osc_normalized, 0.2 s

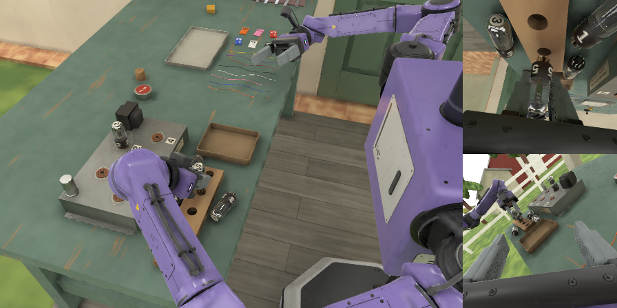R 376 -417 124, 61 79 -7, 71 -58 -41, 94. L 498 -4 78, -31 -63 -71, 90 -44 -1, 28. Camera 351 507 697, 10 -69 -72, -99 -14 0

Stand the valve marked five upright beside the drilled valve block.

[0.000, 0.000, 0.000, 0.000, 0.000, 0.000, -1.00, 0.001, 0.000, -0.020, 0.000, 0.000, 0.000, 0.61]
